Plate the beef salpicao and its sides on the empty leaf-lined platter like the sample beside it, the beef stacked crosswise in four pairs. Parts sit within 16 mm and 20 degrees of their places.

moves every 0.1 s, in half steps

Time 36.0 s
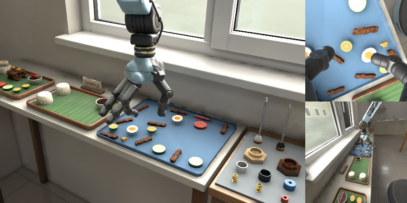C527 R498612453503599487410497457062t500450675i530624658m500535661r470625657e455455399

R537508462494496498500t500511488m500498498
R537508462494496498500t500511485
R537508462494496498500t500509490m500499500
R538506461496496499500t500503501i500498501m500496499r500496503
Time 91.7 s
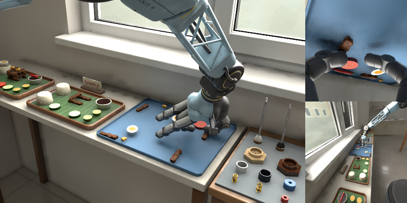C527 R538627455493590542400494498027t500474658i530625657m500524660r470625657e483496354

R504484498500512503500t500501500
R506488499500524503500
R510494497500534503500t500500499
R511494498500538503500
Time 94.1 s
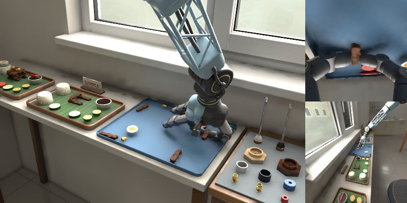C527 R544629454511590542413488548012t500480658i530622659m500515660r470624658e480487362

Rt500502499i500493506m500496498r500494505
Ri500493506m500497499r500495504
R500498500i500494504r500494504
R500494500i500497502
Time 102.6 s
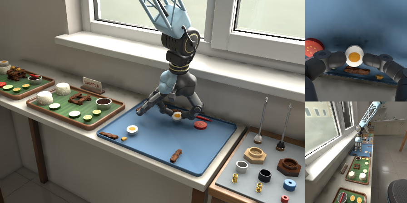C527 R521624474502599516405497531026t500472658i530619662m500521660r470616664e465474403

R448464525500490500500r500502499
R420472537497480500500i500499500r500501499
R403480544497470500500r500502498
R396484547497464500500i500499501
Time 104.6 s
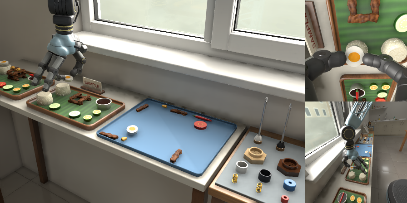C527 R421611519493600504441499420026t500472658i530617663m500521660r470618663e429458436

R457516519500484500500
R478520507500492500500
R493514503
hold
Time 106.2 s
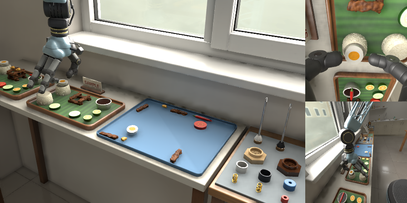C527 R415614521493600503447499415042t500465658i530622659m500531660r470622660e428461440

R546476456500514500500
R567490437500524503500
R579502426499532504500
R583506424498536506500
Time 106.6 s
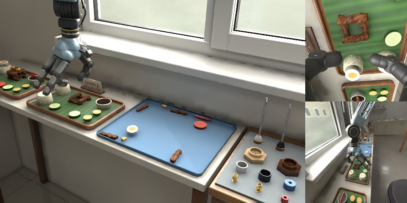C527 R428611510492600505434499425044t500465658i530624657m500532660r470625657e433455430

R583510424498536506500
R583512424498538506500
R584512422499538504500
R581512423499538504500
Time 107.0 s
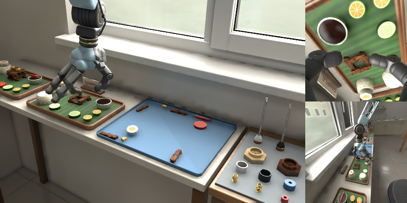C527 R447614492490599507415495448044t500465658i530624657m500532660r470625657e442454418

R581512423499538504500
R584514422501538506500
R583514424502538504500e535500444
R581512423502536504500e533500447
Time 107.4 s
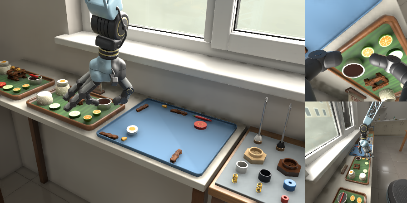C527 R463617478488599510405492471044t500465658i530624657m500532660r470625657e450454406

R580512425502536504500e532504444
R580514424502538504500e534510441
R573516432502538504500
R560516442502536504500
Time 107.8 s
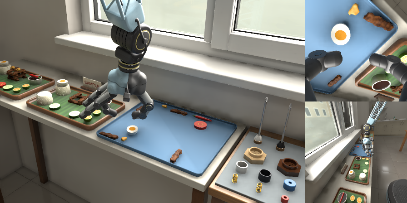C527 R481620461489598516401489501044t500465658i530624657m500532660r470625657e457455394

R544518458500526503500
R527520472500514500500
R511512488500506500500
R502504497
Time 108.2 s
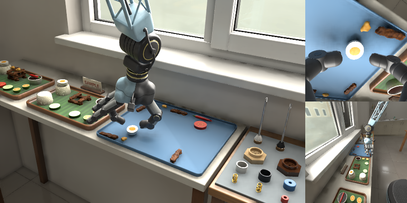C527 R486623456489598517401487511044t500465658i530624657m500532660r470625657e461458389

hold
hold
R499514502t500499500m500498500
R499526502500498500500t500502500m500495500
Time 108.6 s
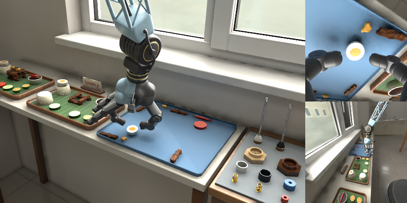C527 R486624456490598517401488511044t500465658i530624657m500532660r470625657e461459390

R499526502m500495500
R502514501t500503500m500495500
R500504500t500505500m500495500
Rt500506500m500495500
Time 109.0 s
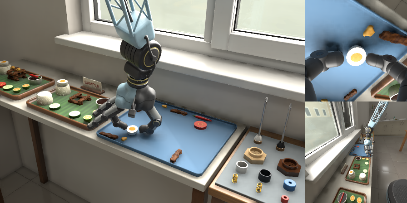C527 R486628456489598517401487510036t500468658i530624657m500526660r470625657e463462390

Rm500495500
Rt500504500m500495500
Rt500503500m500499500
Rt500500499i500499501m500498499r500499501
Ri500494505m500497498r500494505
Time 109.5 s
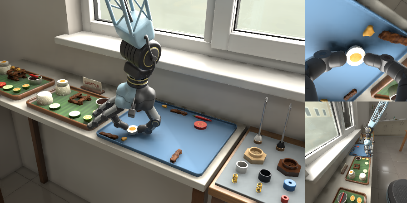C527 R486628456489598517401487510027t500472659i530624657m500523661r470625657e463461390

Rt500501499i500493506m500495498r500493506
Ri500493506m500496499r500492506
R500498500i500494504m500497499r500493505
R500494500i500497502
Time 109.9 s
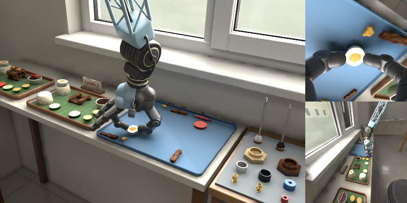C527 R486628456489598517401487510027t500471658i530616664m500522660r470616664e463461391

R500492500m500498499r500498502
R499488502
R490476507r500501499
R475466514500496497500t500501499i500501499r500501499
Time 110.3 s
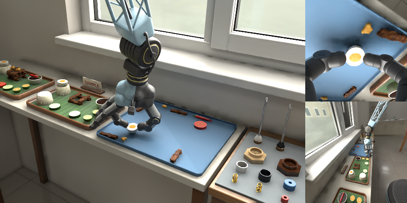C527 R485625457489598517401487511027t500471658i530615665m500522660r470614665e462459390

R448464529500484497500r500502498
R422470545497472498500i500502499
R409478553497466498500t500501500r500502499
R404482557497462498500i500501499
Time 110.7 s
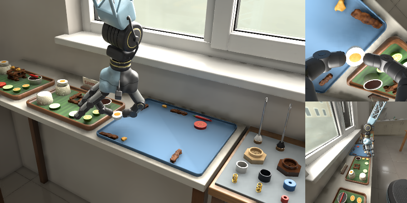C527 R471618465489598514401490494027t500471658i530617663m500522660r470616663e454453397

R401484557497462498500
R401486557498462496500e452482561
R401488557498462496500e450484560
R401488557498462496500e452488557
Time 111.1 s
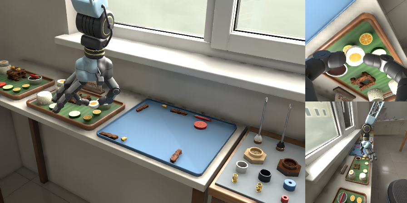C527 R450615477489599509406492466028t500471658i530617663m500522660r470617663e444449409

R401488557500462497500e454492555
R401486557500462497500e453492553
R401486557500462497500
R401488557501462496500
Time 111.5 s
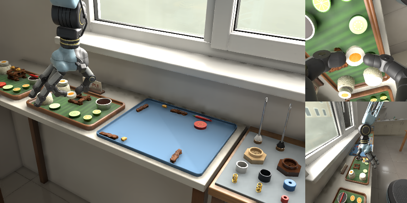C527 R429613489489599505419494441028t500471658i530617663m500522660r470617663e434447421

R401490557501462496500
R405492555501462496500
R417498549501464496500
R432506538500468497500
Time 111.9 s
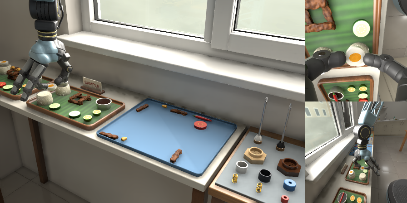C527 R411611499491600503436497423028t500471658i530617663m500522660r470617663e424448431

R455516525501478498500
R479520512503488500500
R493514503
R500504500500500500500
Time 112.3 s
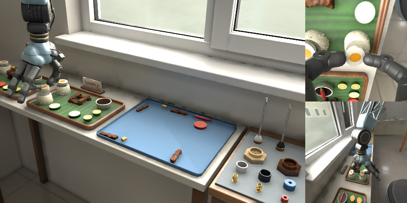C527 R403615503492600503448498415028t500471658i530617663m500522660r470617663e422451436

R500500500
hold
Rt500501500
R501504498m500499500
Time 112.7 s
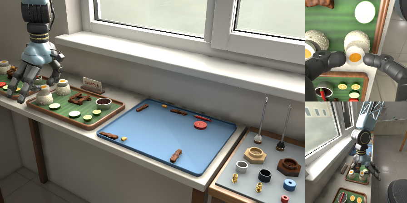C527 R403615503492600502447498415028t500471658i530617663m500522660r470617663e422451436

R501510498t500499500m500501500
R500510500
Rt500498500m500501500
Rt500497500i500502498m500505500r500502498
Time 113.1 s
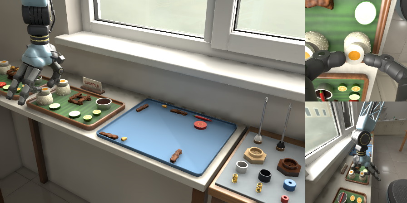C527 R403616503492600502447498415029t500471658i530617663m500523660r470617663e422452437

Rt500498500i500505496m500505500r500505496
R500496500t500499500i500506495r500506495
R501490498t500501500i500505496r500505496
R510480490r500503497
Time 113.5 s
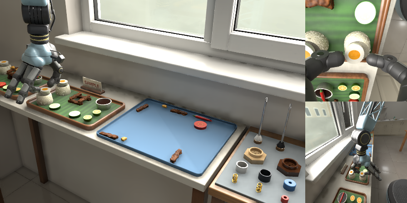C527 R403616503492600502447498415035t500469658i530622659m500527660r470622659e422451436

R522474479i500502499
R546478456498498499500
R567490437497496498500r500501499
R578504425495496494500
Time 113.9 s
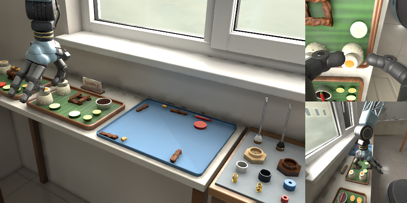C527 R412611495493600501448497414035t500470658i530625657m500527660r470624657e426447428

R581510423493496493500e518486468
R580512422493496493500e516490470
R580514422493494493500e518492471
R580514422493494493500
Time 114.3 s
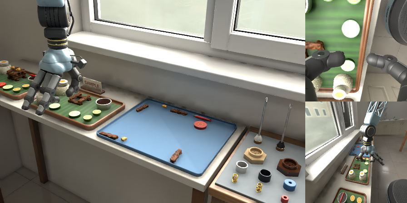C527 R427613480498600497451497413035t500470658i530624657m500527660r470624657e431445421

R580514422491494491500
R580514422493496490500
R581514423493496490500
R580514425494494491500
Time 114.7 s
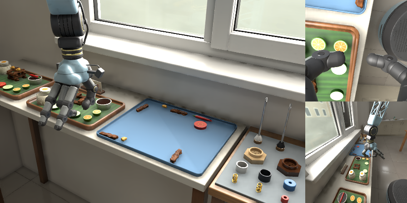C527 R446617462504600492455495411035t500470658i530624657m500527660r470624657e435444416

R579516423493494493500
R571516430493496493500
R562518441494496491500
R543518460
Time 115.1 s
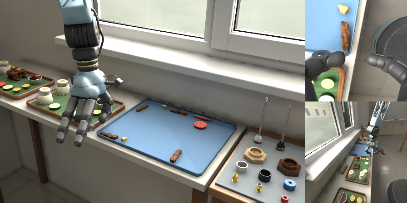C527 R460620448509599489458493410035t500470658i530624657m500528660r470624657e439445412

R526518474
R514512488498500499500
hold
hold
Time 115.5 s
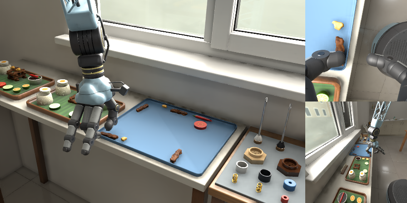C527 R465623443511599488458493409035t500470658i530624657m500528660r470624657e441447412

hold
R500514500
R500528500
R499526502
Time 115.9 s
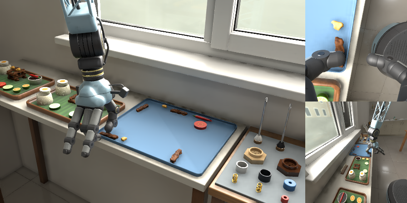C527 R465625443511599487458493409035t500470658i530624657m500528660r470624657e441449414

R499514502
R504504508
R510502517
R514502522
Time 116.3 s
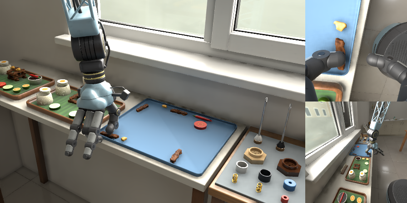C527 R466628445511599488458493409034t500471657i530624657m500528660r470624657e442451416

R514502522
R514502522t500499501
R515502523
R515502523t500498501
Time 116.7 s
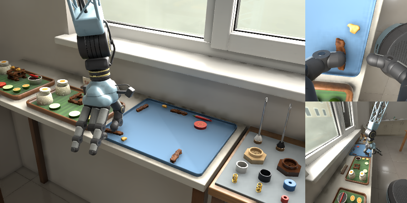C527 R469628449511599488458493409034t500471657i530624657m500528660r470624657e444453415

R514500522
R510496514
R504488508
R505478513501500498500t500499501
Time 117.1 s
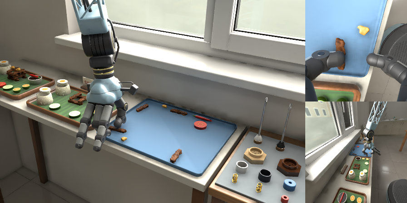C527 R471627453511599487458493409035t500470658i530624657m500528660r470624657e445454415

R508472523504500498500
R511478530504500498500t500501500
R512488528504500498500
R508496520
